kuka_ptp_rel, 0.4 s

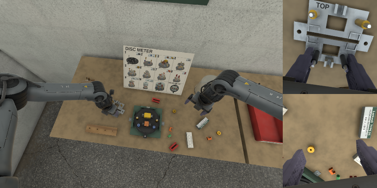R joints 84 44 -108 95 -68 -6 -6, 480 -270 138, 0 0 -100, -56 -83 0, 94. L joints 80 35 -125 94 -50 -11 -51, 424 229 28, 0 0 -100, -31 -95 0, 60. Torso joints 546. Base. Head 7 66. Camera 219 7 836, 40 5 -91, 12 -99 0

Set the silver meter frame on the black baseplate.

R: PTP_REL {A1 0.82, A2 7.05, A3 -3.48, A4 3.83, A5 2.93, A6 -0.85, A7 -21.77}
R: GRIP(54.0)
L: PTP_REL {A1 3.82, A2 0.37, A3 3.08, A4 6.79, A5 -6.12, A6 -0.38, A7 7.95}
L: GRIP(55.1)
